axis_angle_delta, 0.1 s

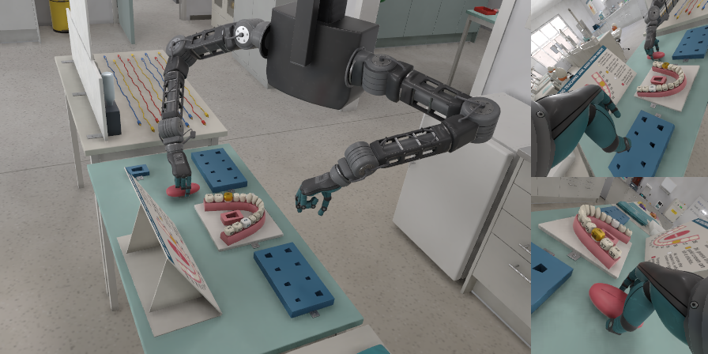R 367 -263 36, 0 0 -100, 50 87 0, 39, tips 15 10 124, 15 84 126, 6 43 75, -10 40 66. L 414 272 243, 1 -1 -100, -50 86 -1, 28, tips 15 -17 125, 15 -77 125, 7 -44 74, -10 -40 66. Base. Camera 1443 750 1082, -71 -44 -55, -58 81 9

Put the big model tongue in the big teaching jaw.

right position: 0.0 0.0 0.0; gripper: 3.2; thumb: 0.0 0.5 0.0; index: 0.0 -0.6 0.0; middle: 0.0 0.0 0.0; ring: 0.0 0.0 -0.1
left position: 0.0 0.0 0.0; gripper: 2.8; thumb: 0.0 0.0 0.0; index: 0.0 0.0 0.0; middle: 0.0 0.0 0.0; ring: 0.0 0.0 -0.1
